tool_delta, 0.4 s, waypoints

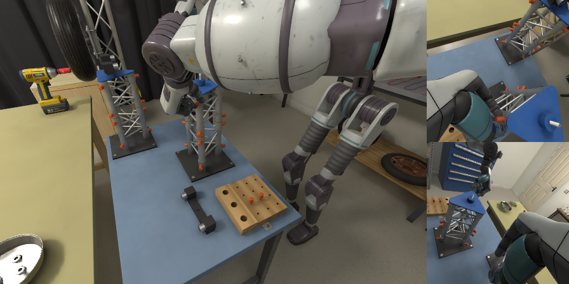R -108 149 932, 0 100 0, -40 0 -92, 11, tips 22 36 153, 23 81 155, 8 54 92. L -54 262 554, 51 53 68, 71 -71 1, 1, tips 21 -43 153, 24 -72 155, 9 -56 78. Base. Camera 1283, 0 60 80, 100 1 0

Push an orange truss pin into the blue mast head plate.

R500500500500500500501t500500500i500500500m500500500 L501500501500500500499t502491497i502510497m500500500 B500500500
